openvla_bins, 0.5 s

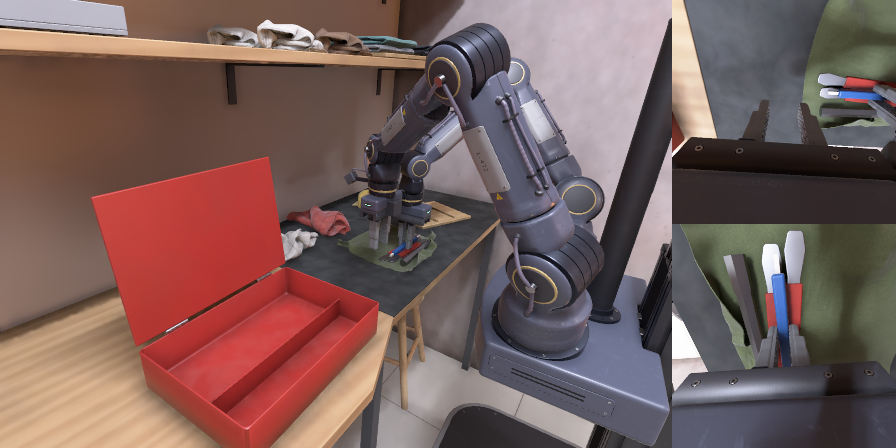R 195 54 1062, -2 93 37, -79 -25 56, 12. L 104 41 924, -3 93 38, 63 -28 72, 34. Base. Camera 471, 2 -93 -38

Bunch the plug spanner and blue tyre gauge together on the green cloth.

123 127 132 127 134 130 22 128 128 128 128 128 128 79 128 128 128
